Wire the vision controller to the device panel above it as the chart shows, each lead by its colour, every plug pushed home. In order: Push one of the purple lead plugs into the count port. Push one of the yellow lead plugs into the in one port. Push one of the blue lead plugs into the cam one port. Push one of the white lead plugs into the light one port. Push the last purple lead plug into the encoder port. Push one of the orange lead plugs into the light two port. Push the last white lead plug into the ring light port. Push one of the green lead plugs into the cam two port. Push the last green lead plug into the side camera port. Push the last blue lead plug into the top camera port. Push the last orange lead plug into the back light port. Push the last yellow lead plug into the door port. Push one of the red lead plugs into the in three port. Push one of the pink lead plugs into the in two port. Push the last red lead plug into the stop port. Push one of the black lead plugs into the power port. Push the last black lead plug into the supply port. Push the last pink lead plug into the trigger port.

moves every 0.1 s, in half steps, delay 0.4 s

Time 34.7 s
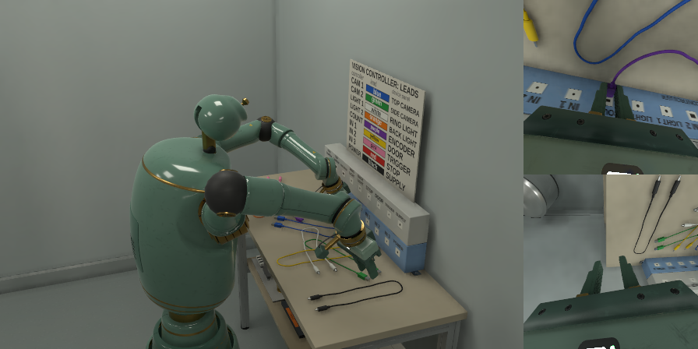C524 R561692528535591521449500586030e480615490 L572730676541590513473499596015e498659716

L508500502
L508498502
L510498502
L510498502
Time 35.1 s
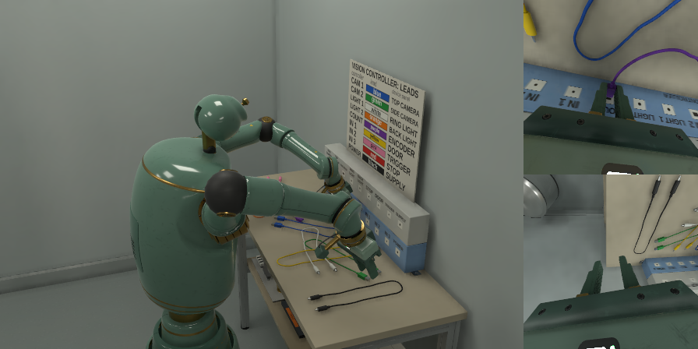C524 R561692528535591521449500586030e480615490 L574730677541590513473499596015e499659716

L510496502
L512498503
L514498504
L516498503
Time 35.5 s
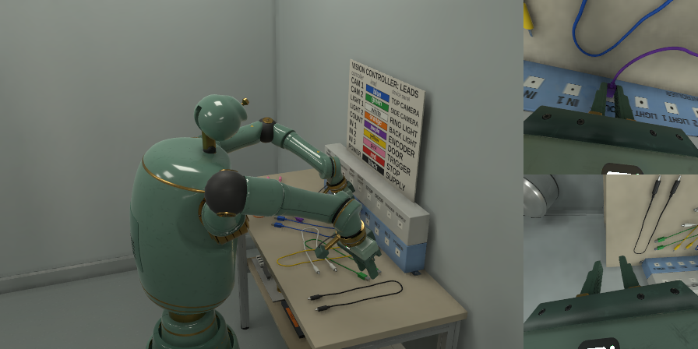C524 R561692528535591521449500586030e480615490 L576730678541590513473498596015e500660715

L518498504
L518498504
L500500500500500500500
L500498500501500498500
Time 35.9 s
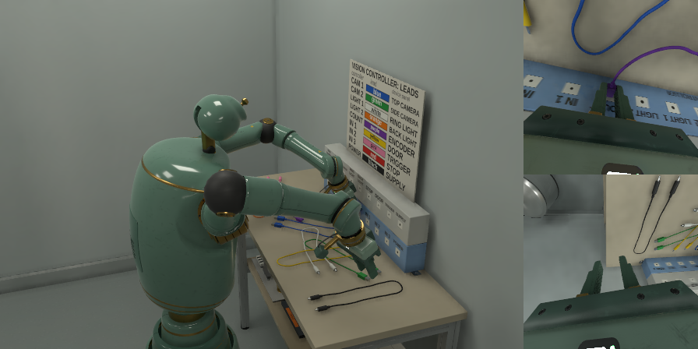C524 R561692528535591521449500586030e480615490 L577730678540591513473498596015e500660714

hold
L503498499
hold
hold
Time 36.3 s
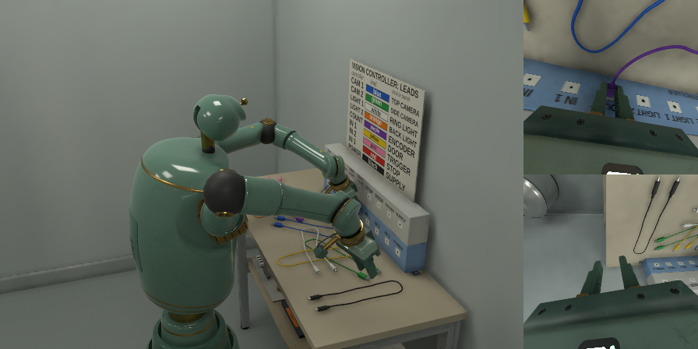C524 R561692528535591521449500586030e480615490 L578730678539591513472498596015e501660713

L500500500500500500500
hold
hold
hold
hold
